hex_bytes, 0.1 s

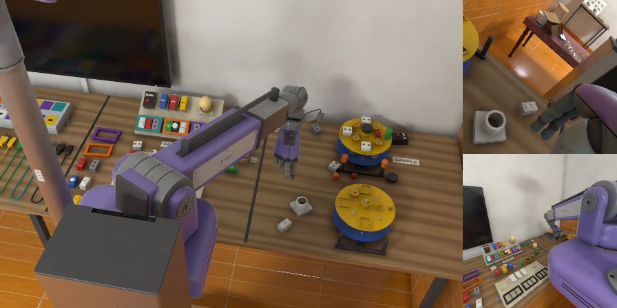R 184 1188 1077, 1 100 0, -17 0 -99, 37, tips 15 22 122, 24 74 123, 6 74 123, -8 31 78, -18 32 70. Base. Camera 1312, 0 72 69, 100 0 0

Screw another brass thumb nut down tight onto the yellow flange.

6B47978057FA7FA6FE9A1800800800800800800800800800800800800800800800800800800
